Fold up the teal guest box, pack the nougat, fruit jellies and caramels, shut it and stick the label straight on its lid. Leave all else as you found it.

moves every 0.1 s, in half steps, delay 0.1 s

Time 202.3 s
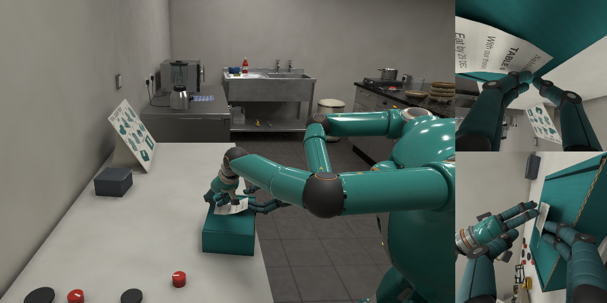C520 R521630483404523513525594523040t500471645i512528646m488527646e585584541 L494636488477584548410501456002t500511645i512493645m488490647e550581398

R513500499m500507501e499492499
R516500499 Li500490505
R517500500 Li500490505
R517498500500500500500m500499500 Li500489505
R514498500m500496500
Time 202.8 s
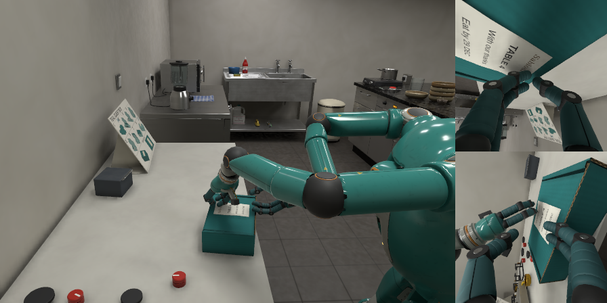C520 R526630483404523513526594524042t500471645i512528647m488533647e585584541 L494635488477584548410501456003t500511645i512492646m488490647e550581398

R506498500 Li500488506
hold
Li500488506
R497500500 L499524499i500487505
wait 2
R494500500 Li500486505
hold
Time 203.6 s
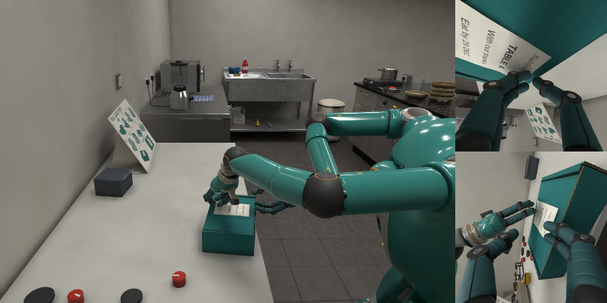C520 R527630482404523513525594524040t500471645i512528647m488529647e585584541 L493635487477584548410500456003t500511645i512492646m488490647e550580398

hold
R501500504 L499522499i500486505
R525490514 L500508497
R549476528 L504494496i500485505
R546466550 L527488496
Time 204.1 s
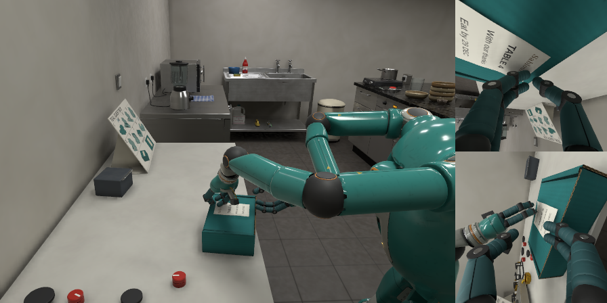C520 R531628484404523513526594524040t500471645i512528647m488529647e586582544 L493635487477585548410500456005t500511645i512488648m488490647e550580398

R533464568 L544488496i500491503
R524466577 L533500496i500507498
R523470572 L513520499500500500500i500512496
R512484544 L500530500
R503498514 L499526501i500507497
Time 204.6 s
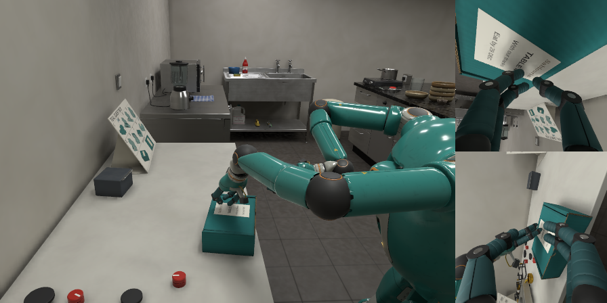C520 R540618502404523513525594523040t500471645i512528647m488529647e592573561 L500635486476585548410500456006t500511645i512486648m488490647e551579393

R499504501 L499524496
Li500503499
hold
L496518493
L496504493i500502501
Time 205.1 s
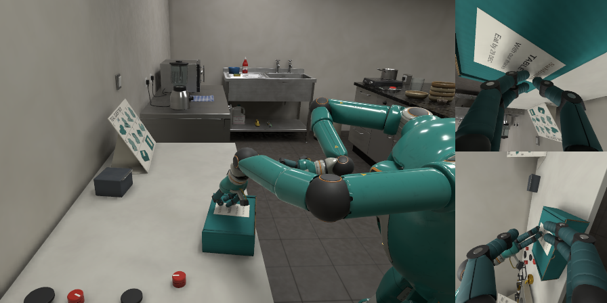C520 R540619503404523513526594523040t500471645i512528647m488529647e592573561 L501636487477584549410501456004t500511645i512490646m488490647e551580394

L499492493
L521484493
L545482495
L537500498i500499500
L513518499
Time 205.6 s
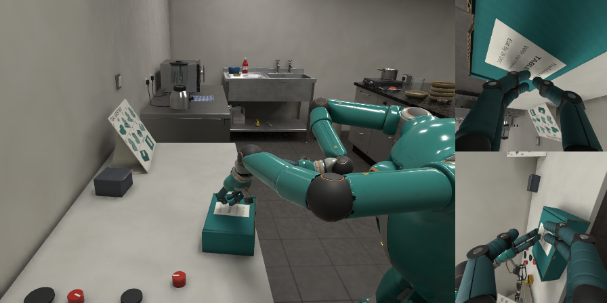C520 R540618502404523513525594523040t500471645i512528647m488529647e592573561 L506633485476585548410500456003t500511645i512491647m488490647e552577390

L500528500
L499526501
L500518500
hold
L499516496i500497502
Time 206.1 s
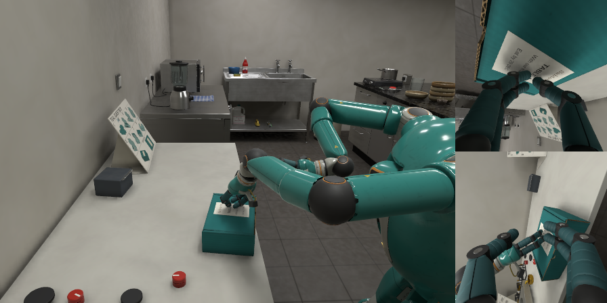C520 R540618503404523513526594523040t500471645i512528647m488529647e592573561 L507636486476584548410500456003t500511645i512493645m488490647e552579390

L499514496
L497502497i500496503
L503488497i500495503
L526482495i500495503
L545482495i500498501
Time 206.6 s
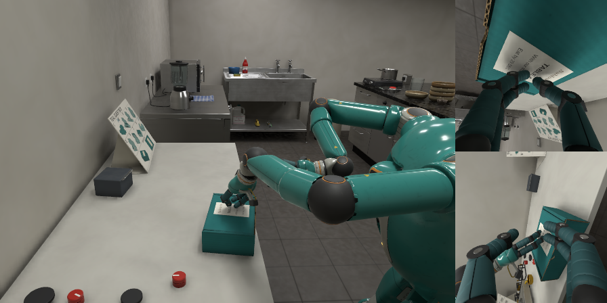C520 R540619503404523513526594523040t500471645i512528647m488529647e592573561 L509634485477585547410500456005t500511645i512489647m488490647e552577388

L535500496i500501499
L513518499e501500496
L500528500
L499524501
L501516499
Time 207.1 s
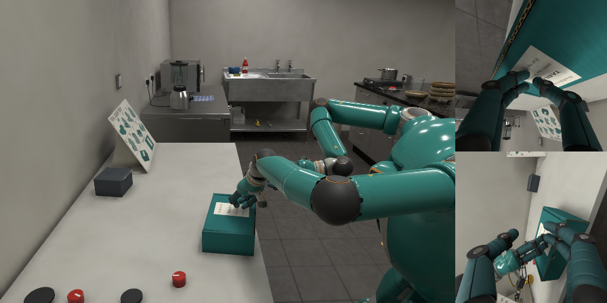C520 R540618503404523513526594523040t500471645i512528647m488529647e592573561 L514636485476585548410500456003t500511645i512491646m488490647e552577387

hold
Li500498502
hold
Li500497503
hold
Li500496503
hold
L497510494t500505500i500490503m500496500
L497480486t500513501i500480503m500488500
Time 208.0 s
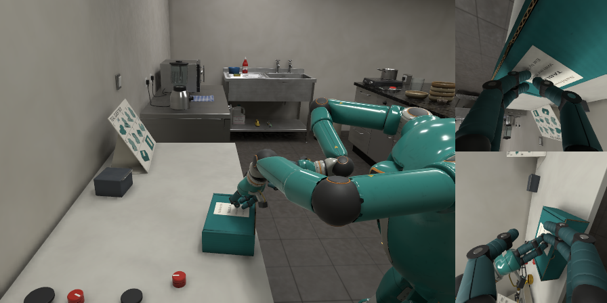C520 R540619503404523513526594523040t500471645i512528647m488529647e592574561 L514636485476585548410500456004t500512645i512491646m488489647e552577387

L500446475t500518501i500474502m500483500
L503426452t500514500i500481499
L507436427i500494498
L507444415i500501499
L505446414
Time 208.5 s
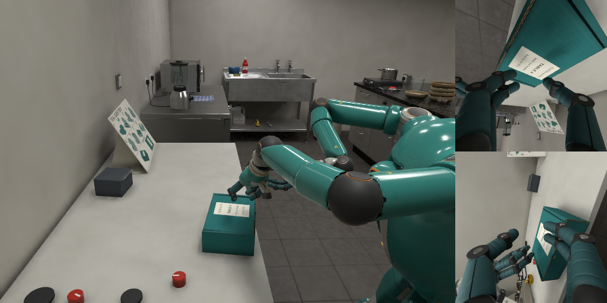C520 R540618503404523513526594523040t500471645i512528647m488529647e592573561 L515620469476585547410500456040t500529645i512470647m488473647e559569373

L504446415i500502500
L504450421
L503470452
L500492486
hold
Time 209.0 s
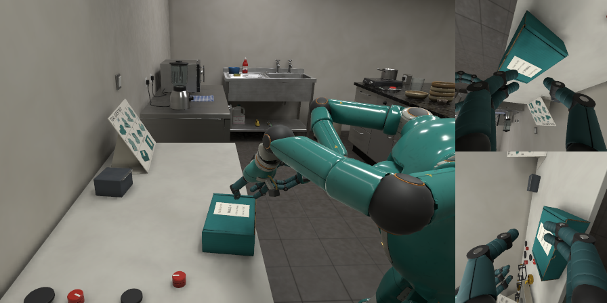C520 R540618502404523513526594523040t500471645i512528647m488529647e592573561 L516610454477585548410500456040t500529645i512471647m488472647e567564361

hold
L500500500
hold
hold
hold
